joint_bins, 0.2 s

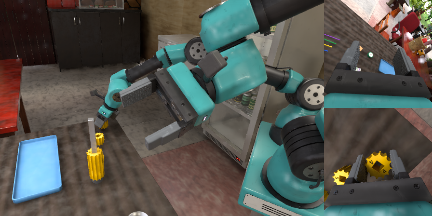R joints -18 76 52 142 -33 29, 807 135 51, 47 11 -87, 23 -97 1, 48. L joints 21 -17 134 60 -43 150, 317 554 429, 54 78 -31, 79 -35 50, 72. Camera 156 800 602, 40 -79 -46, -88 -48 5

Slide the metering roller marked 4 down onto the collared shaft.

118 116 139 123 122 144 109 128 128 128 128 128 128 195
